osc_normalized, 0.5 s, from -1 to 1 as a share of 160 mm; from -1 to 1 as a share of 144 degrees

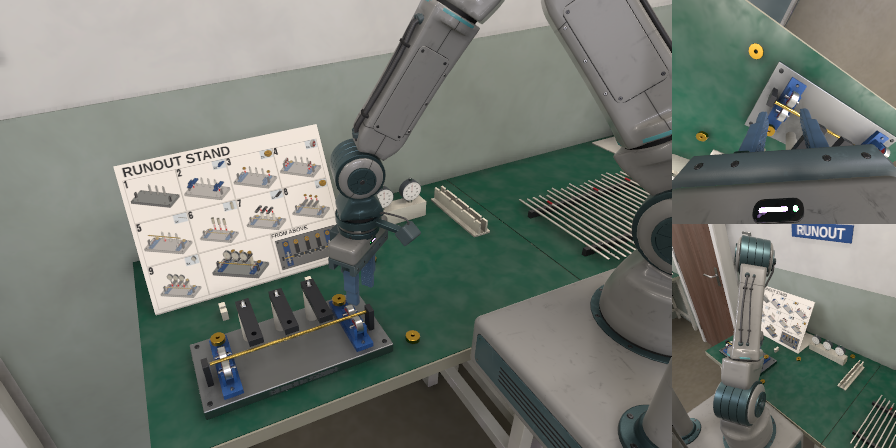R 336 321 126, 1 0 -100, -60 80 0, 40. Base. Camera -246 560 668, 79 -28 -55, -37 -93 -6

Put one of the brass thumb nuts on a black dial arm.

[-0.213, -0.435, -0.376, -0.002, 0.001, 0.141, 0.27, 0.000, 0.000, 0.000]
